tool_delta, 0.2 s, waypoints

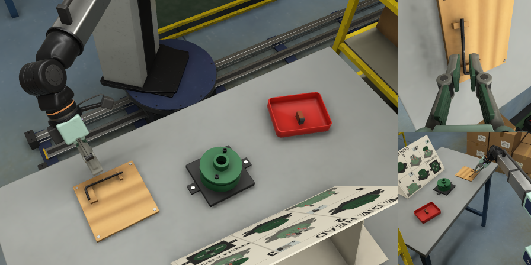R -230 888 512, 36 83 -42, 37 -55 -75, 12. Base. Camera 944, 1 83 56, 100 -1 0

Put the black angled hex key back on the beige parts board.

R503516473500500500540 B500500500
